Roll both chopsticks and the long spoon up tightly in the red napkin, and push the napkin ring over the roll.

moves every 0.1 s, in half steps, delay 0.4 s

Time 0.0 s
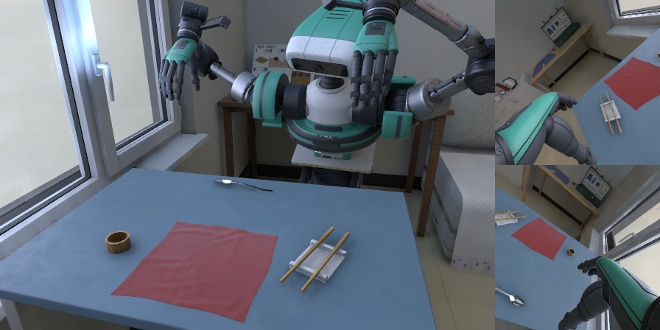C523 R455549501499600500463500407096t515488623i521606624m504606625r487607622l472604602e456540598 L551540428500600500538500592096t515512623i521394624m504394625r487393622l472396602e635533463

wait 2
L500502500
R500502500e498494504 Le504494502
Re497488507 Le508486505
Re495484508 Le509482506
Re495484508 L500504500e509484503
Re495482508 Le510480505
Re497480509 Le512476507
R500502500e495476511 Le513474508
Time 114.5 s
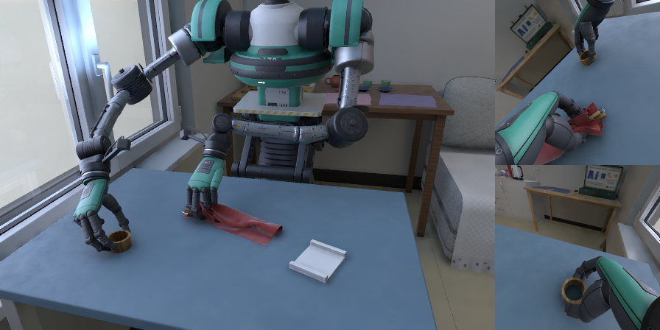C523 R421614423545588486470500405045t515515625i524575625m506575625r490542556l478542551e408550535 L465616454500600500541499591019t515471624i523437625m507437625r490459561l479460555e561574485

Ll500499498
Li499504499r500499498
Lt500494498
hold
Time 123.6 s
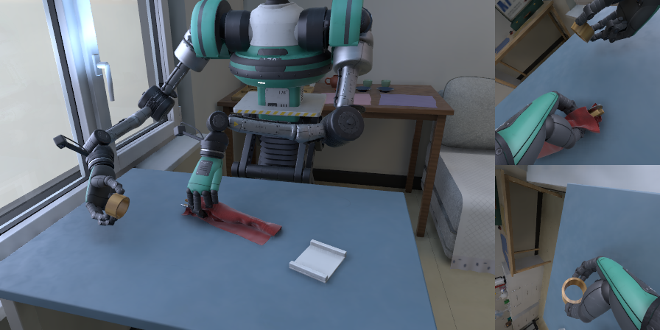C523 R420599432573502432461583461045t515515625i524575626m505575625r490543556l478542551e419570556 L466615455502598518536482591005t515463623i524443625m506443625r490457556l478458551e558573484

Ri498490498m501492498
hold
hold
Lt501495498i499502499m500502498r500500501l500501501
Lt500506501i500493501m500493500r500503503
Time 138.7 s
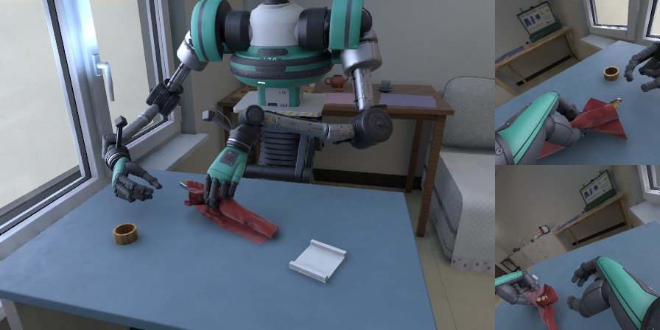C523 R435602456588537472469500405025t515527624i524567625m506566625r490540566l479539559e422571573 L473605447475596510536500593000t515464624i524449626m505451627r490457556l478458550e577575485

R554520531523508517500e455442511
R550518526523508515500e476468505
R542512514514508510500e501500502
R535512502508504505500
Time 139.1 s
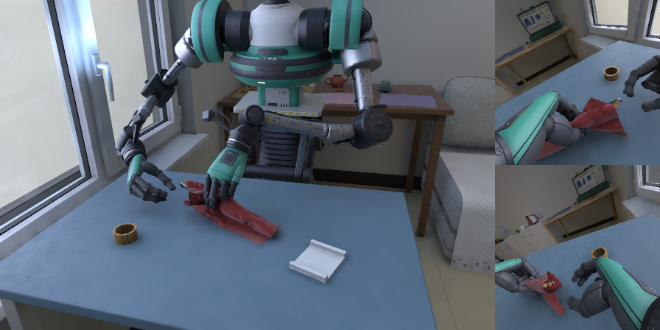C523 R445607462581552473462511408027t515526624i524568625m506567625r490540566l479539559e414560580 L473605447475596510536500593000t515464624i524449626m505451627r490457556l478458550e577575485

R532510494
R528508489500500500500
R527508488
R524506489
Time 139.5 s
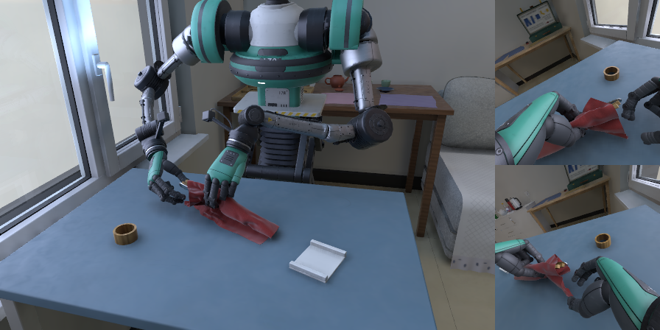C523 R455610466575561476457519412027t515526624i524568625m506568625r490540566l479539559e412558581 L473605447475596510536500593000t515464624i524449626m505451627r490457556l478458550e577575485

R514504492
hold
hold
hold
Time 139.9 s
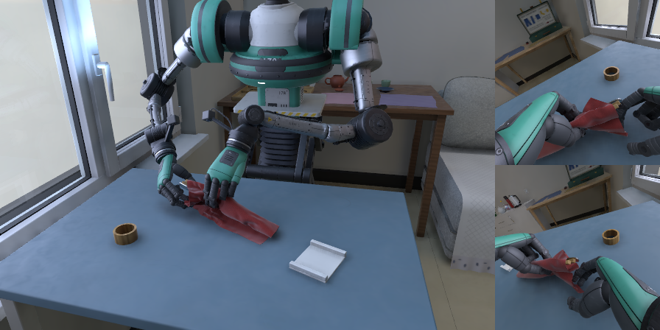C523 R460612464575561476457519412027t515526624i524568625m506568625r490540566l479539559e417564579 L473605447475596510536500593000t515464624i524449626m505451627r490457556l478458550e577575485

hold
hold
Rt500505500i500495500m500495500
hold
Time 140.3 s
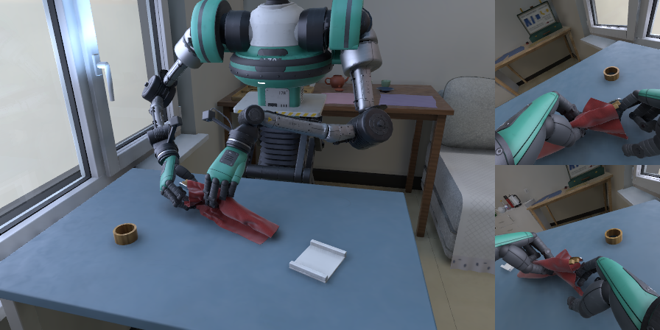C523 R461612463575562476457519412027t515526624i524568625m506568625r490540566l479539559e417565578 L473605447475596510536500593000t515464624i524449626m505451627r490457556l478458550e577575485

Rt500505500i500495500m500495500
Rt500505500i500495500m500495500
Rt500504500i500495500m500495500
Rt500504500i500495500m500495500
Rt500505500i499494500m500495500
Rt500505500i500494500m500495500
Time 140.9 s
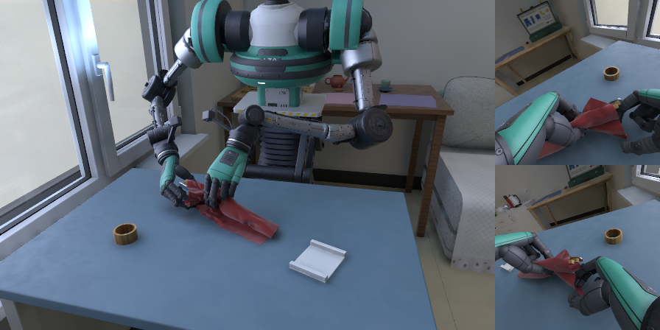C523 R461613463575561476457519412017t515531624i524563625m506563625r490540566l479539559e417565578 L473605447475596510536500593000t515464624i524449626m505451627r490457556l478458550e577575485

Rt500505500i500494500m500495500
Rt500505500i500494500m500495500
Rt500505500i500494499m500495500
Rt500506500i499494499m500494500
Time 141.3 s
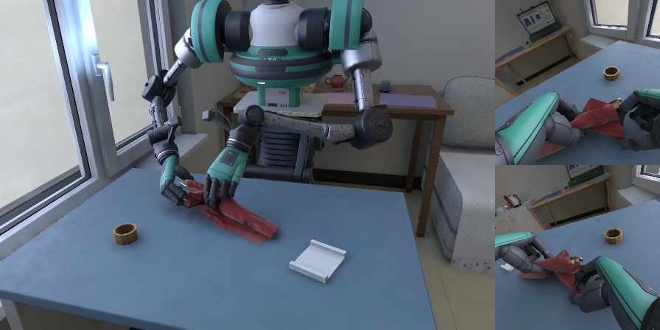C523 R461613463575562476457519412006t515536625i524557626m506557625r490540566l479539559e417565578 L473605447475596510536500593000t515464624i524449626m505451627r490457556l478458550e577575485

Rt500508499m500494499
Ri499496499
Rt501510497i499496499m499495497r500500499
Rt501514495i498495498m498492496r500500497l501500498
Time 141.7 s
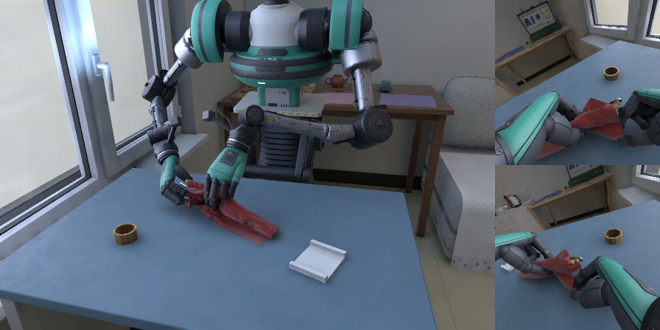C523 R461613463575562476457519412000t515538626i525551626m507552626r490540566l479539559e417565578 L473605447475596510536500593000t515464624i524449626m505451627r490457556l478458550e577575485

Rt501515495i498494498
Rm499492496r500500497l501500497
Rr500500497l501500497
hold
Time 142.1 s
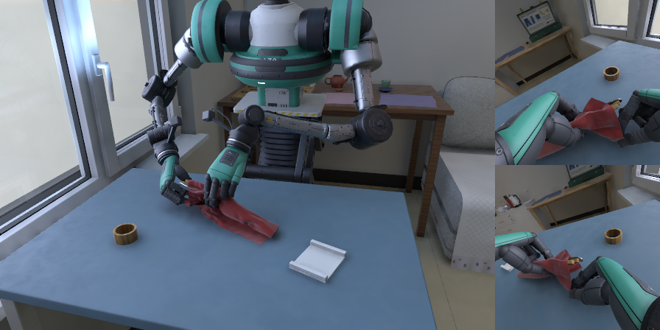C523 R461613463575562476457519412000t515539626i524548625m507551627r490540565l479539559e417565578 L473605447475596510536500593000t515464624i524449626m505451627r490457556l478458550e577575485

Rr500500497l500500498
R496500495499500496500r500500497l500500498
R487502483495498491500l500500498
R482502475493498488500r500501497l500501498
R479502472492498486500l500501498
R481500473493498488500
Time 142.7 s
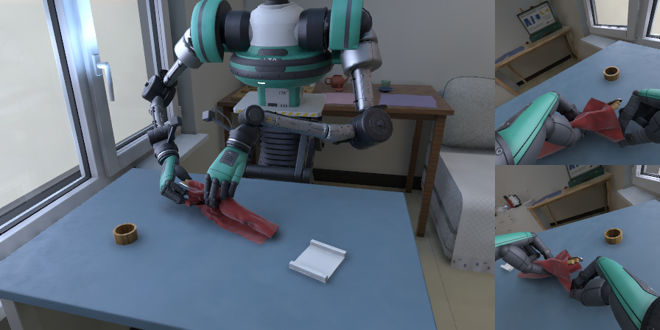C523 R461612463575561476457519412000t515539626i524548625m507550627r490540561l479539555e417565578 L473605447475596510536500593000t515464624i524449626m505451627r490457556l478458550e577575485

R484494474495500493500r500501499l500501499
R488488473497500497500
R490486474499500498500r499501499l500501499
R490484474r499501499l500501499
